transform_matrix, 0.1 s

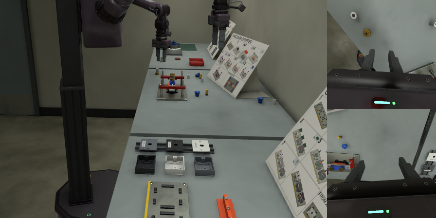R 493 -349 1156, 0 0 -100, -10 -100 0, 79. L 403 269 955, 0 0 -100, 64 -77 0, 31. Base. Camera -57 -1633 1390, 23 91 -36, 97 -24 2
right matrix: 0.995 -0.097 0.000 0.493 -0.097 -0.995 -0.002 -0.349 0.000 0.002 -1.000 1.156; gripper: 0.079
left matrix: 0.768 0.641 0.000 0.403 0.641 -0.768 -0.002 0.269 -0.002 0.002 -1.000 0.955; gripper: 0.031
base: 0.000 0.000 0.000

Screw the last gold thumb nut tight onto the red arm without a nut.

right matrix: 0.995 -0.097 -0.001 0.494 -0.097 -0.995 -0.003 -0.349 -0.001 0.003 -1.000 1.155
left matrix: 0.757 0.653 -0.001 0.397 0.653 -0.757 -0.002 0.297 -0.002 0.001 -1.000 0.950; gripper: 0.041
